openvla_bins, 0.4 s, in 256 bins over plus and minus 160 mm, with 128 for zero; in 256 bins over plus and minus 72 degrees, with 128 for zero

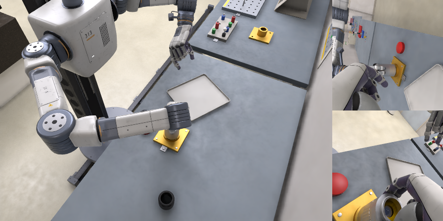R 22 49 895, -1 60 80, 5 -80 60, 51, tips 15 14 124, 24 80 125, 6 80 125, -10 40 62, -21 40 56. L 78 -200 983, 41 81 42, 71 -57 42, 44, tips 15 -6 124, 15 -87 125, 6 -44 74, -10 -41 66, -21 -39 60. Base. Camera 842, 0 -60 -80

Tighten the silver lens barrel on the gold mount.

128 128 128 127 173 188 95 128 128 128 128 128 128 128 128 128 128 128 126 128 128 127 128 128 128 128 128 128 117 128 128 128 128 128 128 128 128 128 128 128 128 128 128 128 128 128 128
